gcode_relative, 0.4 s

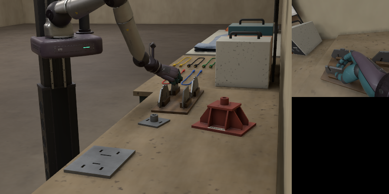R 211 507 83, -54 51 -67, 69 72 -1, 15, tips 15 30 124, 24 59 126, 6 60 126, -10 40 66, -22 39 60. Base. Camera 1930 -482 521, -87 42 -26, 44 90 -2

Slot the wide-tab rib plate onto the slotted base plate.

G91 G1 X0.0 Y0.0 Z0.0 A0.0 B0.0 C0.0 S0.0
M100 (thumb) -0.8 5.7 0.0
M100 (index) 0.1 -7.7 0.2
M100 (middle) 0.0 -7.2 0.1
